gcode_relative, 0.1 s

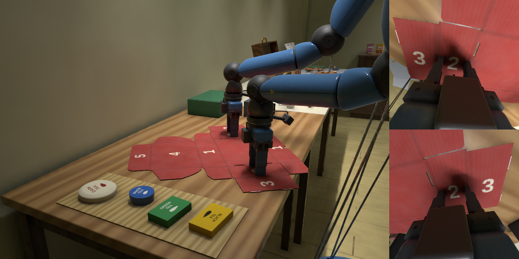R 539 -144 15, 0 0 -100, 57 -82 1, 50. L 357 118 15, 0 0 -100, 57 -82 0, 50. Base. Camera 119 913 396, 46 -83 -31, -88 -48 -2

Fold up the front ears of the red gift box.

T1 G91 G1 X-5.0 Y-3.5 Z0.1 A-0.1 B-0.1 C-2.8 S50.1
T2 G91 G1 X8.7 Y4.7 Z0.0 A0.0 B0.0 C-2.9 S50.2
